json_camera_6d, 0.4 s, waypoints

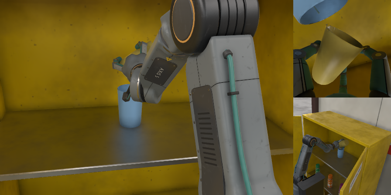R -41 -120 942, -17 -36 92, -56 -73 -39, 85, tips 0 -63 146, 35 28 146, -35 26 146. Camera 459, 2 -93 -37
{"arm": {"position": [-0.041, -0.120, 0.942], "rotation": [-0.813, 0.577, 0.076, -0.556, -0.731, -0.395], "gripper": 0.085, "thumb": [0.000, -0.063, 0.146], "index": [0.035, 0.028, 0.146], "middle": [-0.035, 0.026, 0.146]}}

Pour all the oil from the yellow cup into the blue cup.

{"arm": {"position": [-0.041, -0.120, 0.942], "rotation": [-0.813, 0.578, 0.076, -0.557, -0.731, -0.395], "gripper": 0.070, "thumb": [0.000, -0.042, 0.145], "index": [0.025, 0.015, 0.143], "middle": [-0.025, 0.015, 0.143]}}
